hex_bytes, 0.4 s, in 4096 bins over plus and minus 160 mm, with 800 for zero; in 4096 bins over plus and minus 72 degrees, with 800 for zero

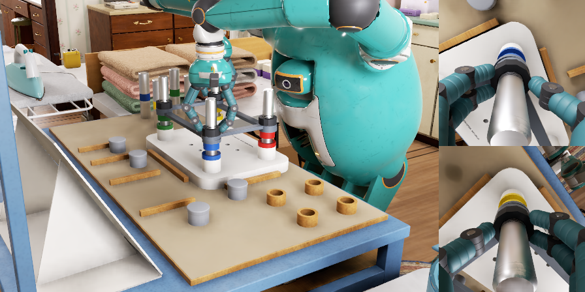R -12 373 1407, 0 100 0, 99 0 -13, 33, tips 0 -25 145, 12 25 146, -12 25 146. L -19 373 1124, 1 100 0, -100 1 -8, 33, tips 0 25 145, 12 -24 146, -12 -24 146. Base. Camera 516, 0 35 94, 100 0 0

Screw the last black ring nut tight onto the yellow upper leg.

80F80E7FE804802D86DBD8008008008008008008008008007F47FB8037FC802D6DDBA800800800800800800800800800800800800
